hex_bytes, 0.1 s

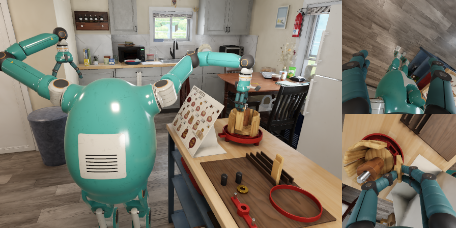R 369 382 1084, 0 100 0, -65 0 -76, 4, tips 0 -10 144, 12 10 146, -12 11 146. L -591 267 1256, 0 100 0, 76 0 65, 126, tips 0 75 145, 12 -74 147, -12 -74 147. Base. Camera 605, 0 36 93, 100 -1 0

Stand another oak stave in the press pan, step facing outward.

7EA7F08538038127FBFFF800800800800800800800800800800800800800800800000800800800800800800800800800800800800
